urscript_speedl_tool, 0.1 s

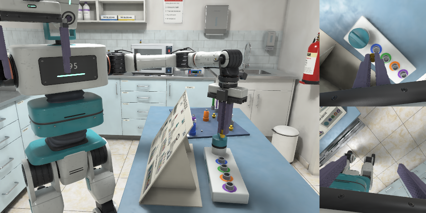R -310 90 592, 0 100 0, -78 0 -62, 128. L 236 333 780, 0 100 1, 72 1 -69, 11. Base. Camera 495, 0 30 95, 100 -1 0

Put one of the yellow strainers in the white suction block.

speedl(in_tool([0.000, 0.000, 0.000, 0.00, 0.00, 0.00]), a=5) # right
rq_move(0) # right
speedl(in_tool([-0.030, 0.033, 0.089, 0.00, 0.00, 0.00]), a=5) # left
rq_move(255) # left
set_base([0.000, 0.000, 0.00])
